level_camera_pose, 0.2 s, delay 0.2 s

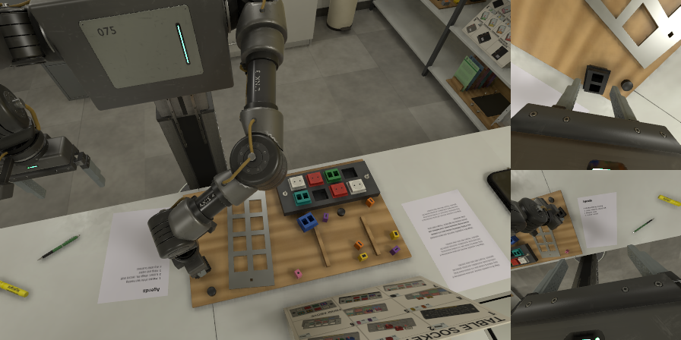R -402 506 302, 0 100 0, -98 0 -20, 110. L -209 860 241, 0 100 0, 55 0 -84, 54. Base. Camera 935, -4 84 55, 100 4 0
R399627326500600500402500480110 L448715310500600500555500416054 B500500500

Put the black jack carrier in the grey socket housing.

L448721311
